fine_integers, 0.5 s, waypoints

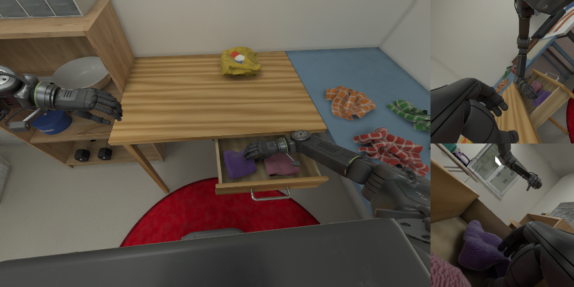R 430 -192 705, 1 56 -83, 2 83 56, 42, tips 13 12 104, 18 67 105, 3 66 106, -10 67 103, -23 69 92. L 451 245 982, 8 -43 -90, 5 90 -43, 31, tips 13 -18 104, 18 -61 105, 3 -61 105, -11 -61 102, -23 -63 91. Base. Head -6 57. Camera 122 -7 1331, 54 -5 -84, -10 -100 0
42970,-19240,70522,282,30002,9203,4195,1269,1214,10416,1757,6708,10532,319,6630,10559,-1017,6711,10254,-2318,6911,9174,45127,24486,98223,415,29729,-6783,3059,1270,-1782,10442,1763,-6102,10500,320,-6099,10547,-1053,-6123,10221,-2343,-6269,9149,0,0,0,-996,9997

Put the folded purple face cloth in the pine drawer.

43049,-18692,70104,284,30002,9199,2461,1279,2028,10420,1754,5752,10535,321,5497,10564,-1015,5640,10259,-2313,5940,9174,45125,24503,98220,413,29732,-6797,3041,1257,-1795,10442,1766,-6095,10502,317,-6092,10550,-1049,-6066,10215,-2338,-6274,9146,-16,0,0,-1004,9977
